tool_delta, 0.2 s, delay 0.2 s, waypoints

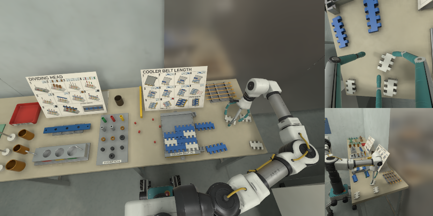R 449 940 446, -13 97 -20, 53 24 81, 96, tips 0 -54 199, 47 27 200, -47 27 199. Base. Head -6 60. Camera 995, -1 87 49, 100 1 0

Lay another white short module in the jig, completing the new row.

R500501509499500499501t500501500i501500500m501500500 B500499500 E501500
